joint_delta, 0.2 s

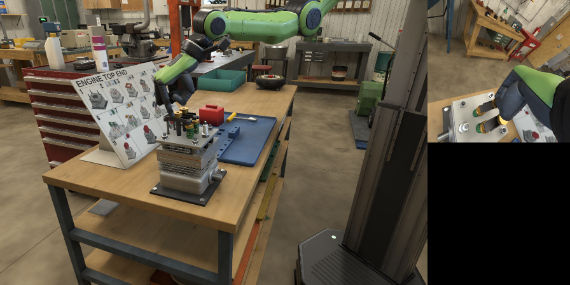R joints 44 5 49 -56 6, 718 -219 1035, 0 0 -100, 99 -15 0, 0, tips 21 44 80, 16 54 126, 6 43 75, -10 40 66. Torso joints 923. Base. Camera 969 365 1240, -48 -77 -42, -85 53 -1

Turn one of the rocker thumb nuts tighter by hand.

R494500512493501500t500500501i502488496m500500500r500500500 B500500500
